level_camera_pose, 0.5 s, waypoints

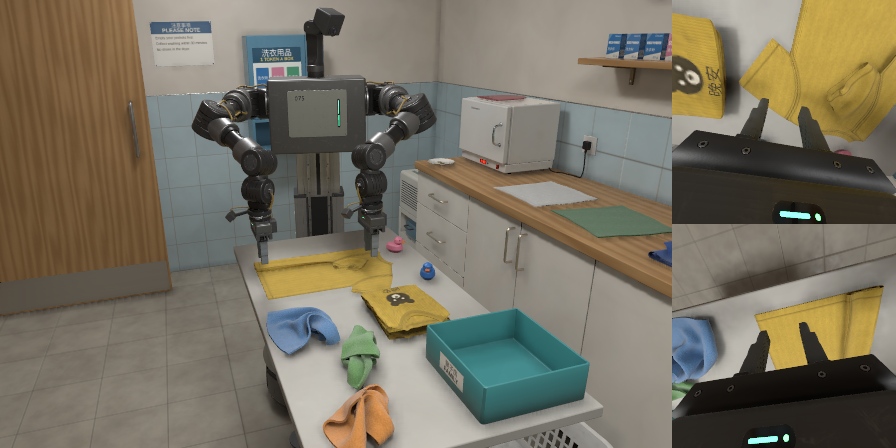R -230 620 1448, 0 100 0, -30 0 95, 42. L 95 619 1484, 0 100 0, -30 0 96, 42. Base. Camera 1533, -1 34 94, 100 2 0
R442655612500600500470500595042 L524655621500600500470500596042 B500500500

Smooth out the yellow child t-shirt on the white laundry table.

R448670601500600500470500595039 L531670607500600500470500596040
